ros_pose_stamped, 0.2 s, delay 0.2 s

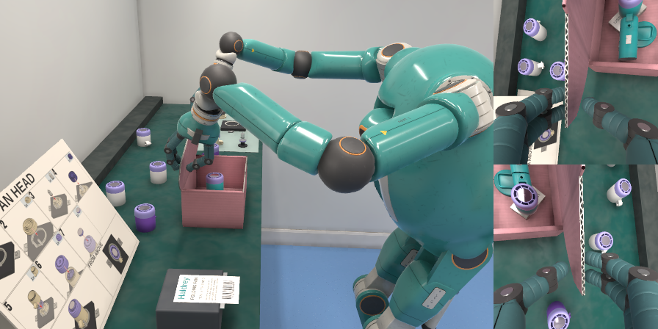R 620 -170 198, 34 31 -89, 94 -6 33, 16, tips 0 -16 144, 12 16 145, -12 17 146. L 616 190 202, 37 -31 -88, -93 -7 -36, 13, tips 0 15 144, 12 -14 146, -12 -15 145. Base. Camera 445 1124 607, 3 -92 -39, -100 -4 2
right_pose: {position: {x: 0.6199, y: -0.1697, z: 0.1983}, orientation: {x: 0.691, y: 0.684, z: 0.234, w: 0.010}}
right_gripper: {position: 0.0156}
right_thumb: {thumb_x: 0.0000, thumb_y: -0.0164, thumb_z: 0.1442}
right_index: {index_x: 0.0115, index_y: 0.0161, index_z: 0.1453}
right_middle: {middle_x: -0.0115, middle_y: 0.0166, middle_z: 0.1457}
left_pose: {position: {x: 0.6159, y: 0.1903, z: 0.2015}, orientation: {x: -0.689, y: 0.682, z: -0.247, w: 0.019}}
left_gripper: {position: 0.0128}
left_thumb: {thumb_x: 0.0000, thumb_y: 0.0154, thumb_z: 0.1438}
left_index: {index_x: 0.0115, index_y: -0.0141, index_z: 0.1456}
left_middle: {middle_x: -0.0115, middle_y: -0.0149, middle_z: 0.1454}
base: {forward: 0.0000, left: 0.0000, turn_left: 0.000}

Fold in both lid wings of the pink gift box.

right_pose: {position: {x: 0.6194, y: -0.1698, z: 0.1981}, orientation: {x: 0.691, y: 0.684, z: 0.234, w: 0.010}}
right_gripper: {position: 0.0140}
right_thumb: {thumb_x: 0.0000, thumb_y: -0.0143, thumb_z: 0.1449}
right_index: {index_x: 0.0115, index_y: 0.0137, index_z: 0.1464}
right_middle: {middle_x: -0.0115, middle_y: 0.0125, middle_z: 0.1466}
left_pose: {position: {x: 0.6156, y: 0.1906, z: 0.2019}, orientation: {x: -0.689, y: 0.681, z: -0.247, w: 0.019}}
left_gripper: {position: 0.0105}
left_thumb: {thumb_x: 0.0000, thumb_y: 0.0132, thumb_z: 0.1456}
left_index: {index_x: 0.0115, index_y: -0.0111, index_z: 0.1463}
left_middle: {middle_x: -0.0115, middle_y: -0.0115, middle_z: 0.1462}
base: {forward: 0.0000, left: 0.0001, turn_left: 0.000}
